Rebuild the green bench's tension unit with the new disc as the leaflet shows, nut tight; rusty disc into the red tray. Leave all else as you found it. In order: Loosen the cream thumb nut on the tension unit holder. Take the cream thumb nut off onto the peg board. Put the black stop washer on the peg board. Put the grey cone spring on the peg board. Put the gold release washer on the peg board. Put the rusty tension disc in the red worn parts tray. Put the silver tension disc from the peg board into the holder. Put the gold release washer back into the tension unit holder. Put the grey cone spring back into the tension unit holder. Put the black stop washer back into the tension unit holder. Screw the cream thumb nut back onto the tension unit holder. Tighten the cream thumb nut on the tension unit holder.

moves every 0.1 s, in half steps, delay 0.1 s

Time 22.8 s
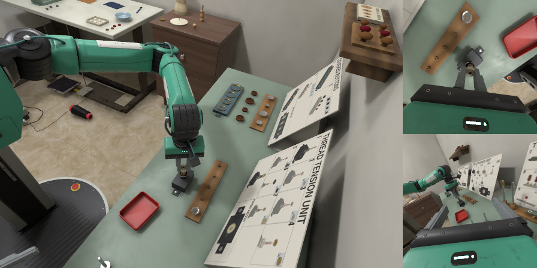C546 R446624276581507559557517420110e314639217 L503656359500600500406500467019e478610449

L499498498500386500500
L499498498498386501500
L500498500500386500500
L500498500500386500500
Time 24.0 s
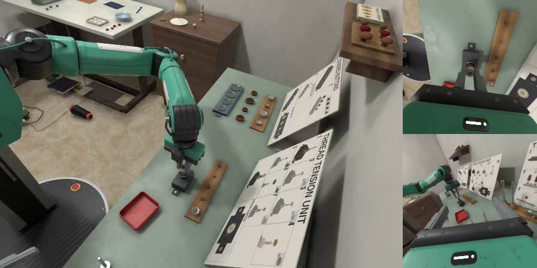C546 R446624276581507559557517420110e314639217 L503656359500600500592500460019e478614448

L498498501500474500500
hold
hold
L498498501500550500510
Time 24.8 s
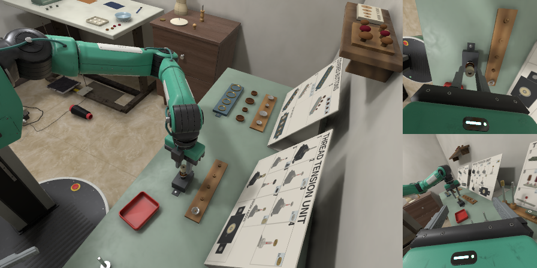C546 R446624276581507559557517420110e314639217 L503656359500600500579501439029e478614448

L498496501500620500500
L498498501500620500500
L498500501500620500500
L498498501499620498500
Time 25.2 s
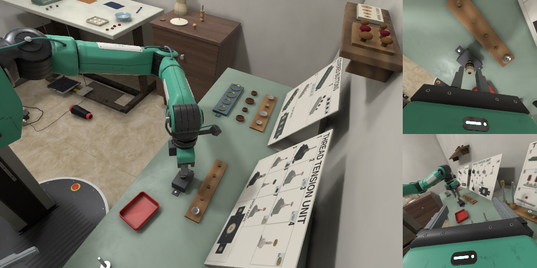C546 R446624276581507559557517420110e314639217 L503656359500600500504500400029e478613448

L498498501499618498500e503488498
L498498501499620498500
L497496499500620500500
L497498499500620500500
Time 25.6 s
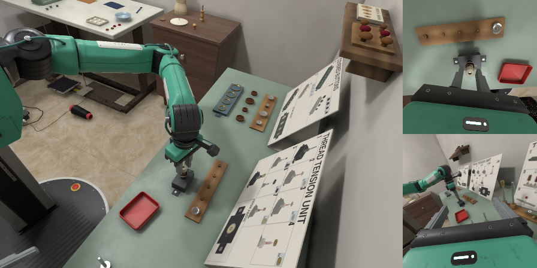C546 R446624276581507559557517420110e314639217 L503656359500600500419500441029e478610449

L499498498500620500500
L498498501500620500500
L498498501500618500500
L498498501499620498500
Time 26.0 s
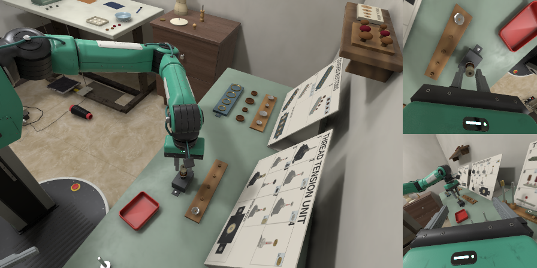C546 R446624276581507559557517420110e314639217 L503656359500600500401500513029e479610448

L497498499499620498500
L497498499500620500500
L497498499500618500500e503490498
L498498501500620500500
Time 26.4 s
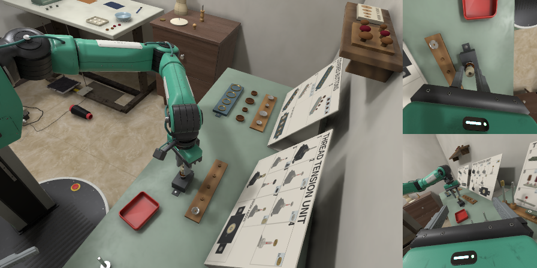C546 R446624276581507559557517420110e314639217 L503656359500600500446500584029e479609449

L498496501500618500500
L498498501500620500500
L498498501499620498500
L498498501499618498500
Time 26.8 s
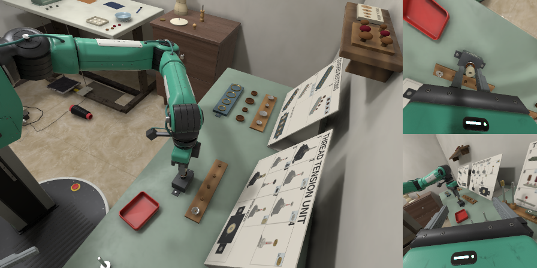C546 R446624276581507559557517420110e314639217 L503656359500600500530500595029e479607449

L498498501502610499500
L497498499502572499500
hold
L498498501500504500500
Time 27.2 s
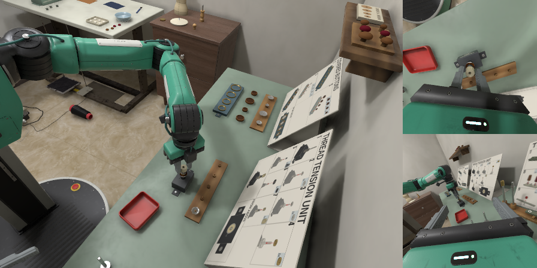C546 R446624276581507559557517420110e314639217 L503656359500600500586500551029e479606449

hold
hold
L497498499500452500471
L497498499500404500500
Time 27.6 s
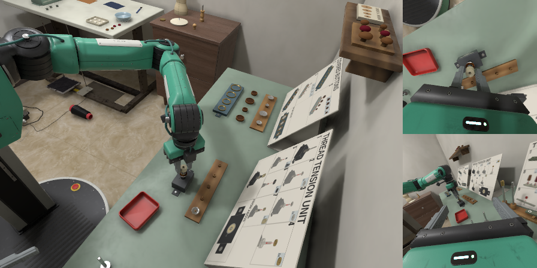C546 R446624276581507559557517420110e314639217 L503656359500600500585500552029e479607449

L498498501500382500500
L497498499500380500500e502498499
L497498499500380500500
L497498499500380500500
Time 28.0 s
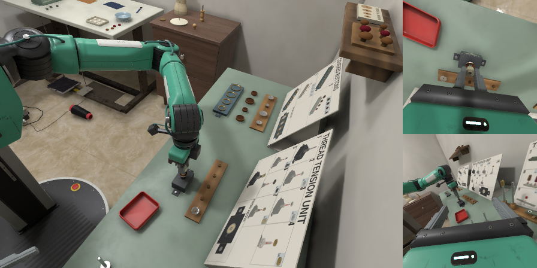C546 R446624276581507559557517420110e314639217 L503656359500600500517500599019e479607449

L497498499500382500500
L497498499500380500500
L497498499500380500500
L497498499500380500500
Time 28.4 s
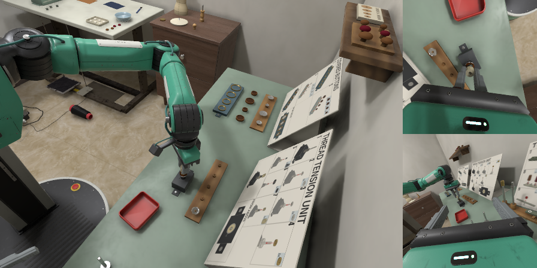C546 R446624276581507559557517420110e314639217 L503656359500600500445500583019e479608449

L497498499500382500500
L497498499500380500500
L497498499500380500500
L497498499500382500500
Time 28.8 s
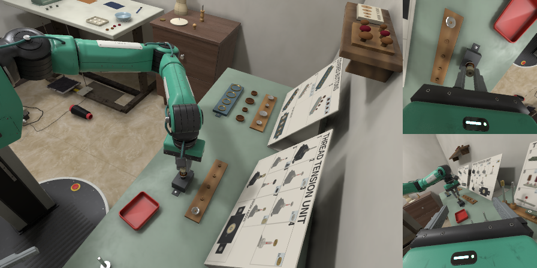C546 R446624276581507559557517420110e314639217 L503656359500600500401500511019e479609449

L497498499500380500500
L497498499500380500500
L497498499500380500500e501504497
L497498499498380501500
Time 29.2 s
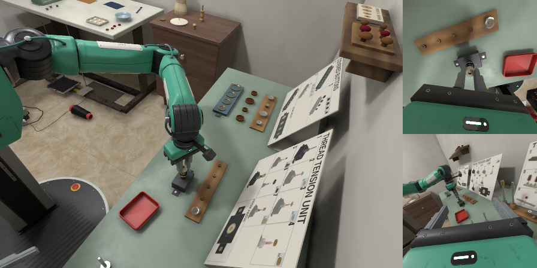C546 R446624276581507559557517420110e314639217 L503656359500600500427500431019e478611448

L497498499498382501500
L497498499500382500500
L497498499500380500500
L497498499500380500500
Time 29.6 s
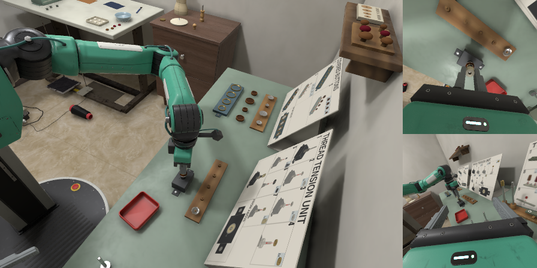C546 R446624276581507559557517420110e314639217 L503656359500600500505500400019e478612448

L497498499500380500500
L497498499500380500500
L497498499500380500500e501504497
L497498499500390500500
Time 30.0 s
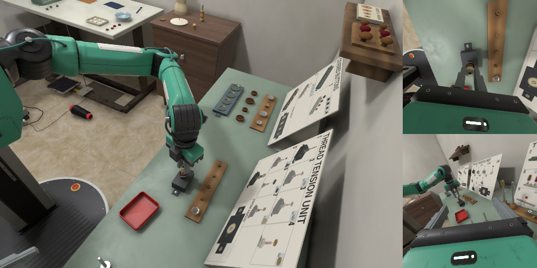C546 R446624276581507559557517420110e314639217 L503656359500600500580500440019e478614448

L497498499500428500500
hold
hold
hold
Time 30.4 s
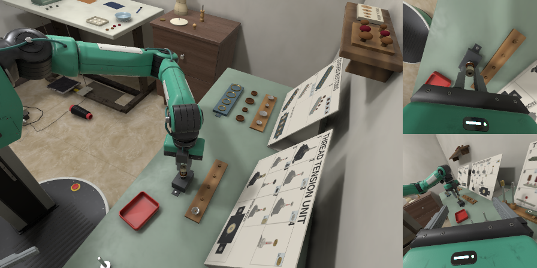C546 R446624276581507559557517420110e314639217 L503656359500600500599500489019e478614448

L497498499500548500510
L497498499500596500500
L498498501500618500500
L498496501499620498500
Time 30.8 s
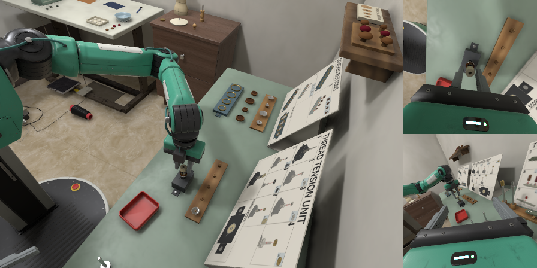C546 R446624276581507559557517420110e314639217 L503656359500600500590500457029e478614448

L498496501499620498500
L498498501500620500500
L498498501500620500500
L500498500500620500500
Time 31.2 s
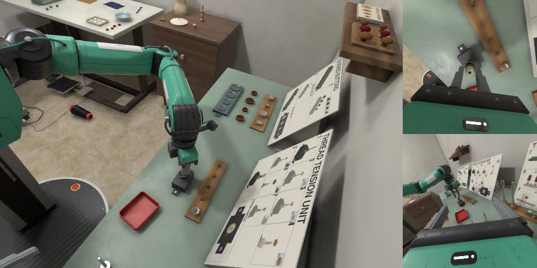C546 R446624276581507559557517420110e314639217 L503656359500600500525500403029e478613448

L498498501499620498500
L498498501499620498500
L498498501500620500500
L497498499500620500500e505488497
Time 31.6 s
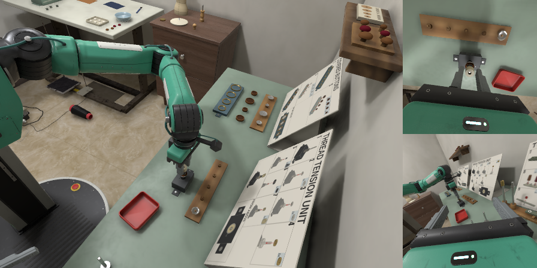C546 R446624276581507559557517420110e314639217 L503656359500600500443500418029e478611449

L497498499500620500500
L498496501499620498500
L498498501499618498500
L498498501500618500500
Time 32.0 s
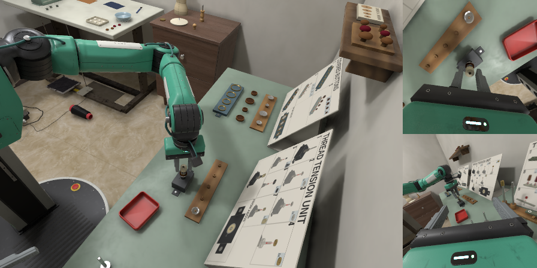C546 R446624276581507559557517420110e314639217 L503656359500600500400500492029e479609449

L497498499500620500500
L497498499500620500500
L498498501500620500500
L498498501500620500500
